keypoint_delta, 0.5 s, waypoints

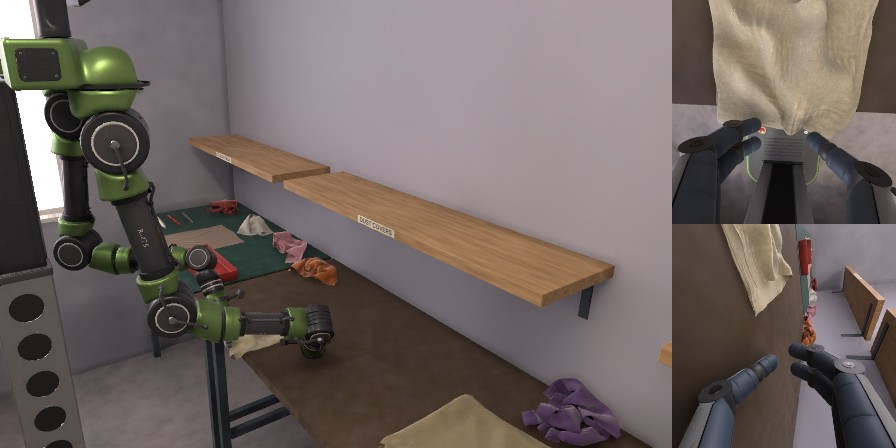R -86 778 1309, -21 29 93, -6 -96 28, 12, tips 0 -15 145, 12 14 147, -12 14 147. L -319 803 1317, 9 99 10, 51 4 -86, 49, tips 0 34 145, 12 -33 147, -12 -32 147. Base. Camera 1607, 0 33 94, 100 0 0

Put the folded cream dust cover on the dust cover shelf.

R500500500500504499499495501t500500500i500500500m500500500 L505473503501500496497500504t500500500i500499500m500499500
